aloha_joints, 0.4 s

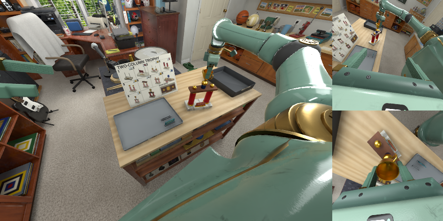R joints 101 74 -96 71 127 -109 -9, 449 -580 270, 1 0 -100, -65 76 -1, 54. L joints 75 38 -43 101 -81 87 -55, 429 57 487, -17 -91 -37, -98 12 15, 110. Torso joints 405. Camera 108 -45 619, 54 -38 -76, -58 -82 0
[1.302, 0.661, -0.748, 1.754, -1.407, 1.522, -0.956, 1.00, 1.759, 1.293, -1.683, 1.232, 2.216, -1.904, -0.153, 0.49, 0.405]

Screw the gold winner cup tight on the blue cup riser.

[1.300, 0.660, -0.750, 1.755, -1.408, 1.521, -0.957, 1.00, 1.825, 1.285, -1.783, 1.218, 2.241, -1.873, 0.659, 0.40, 0.406]
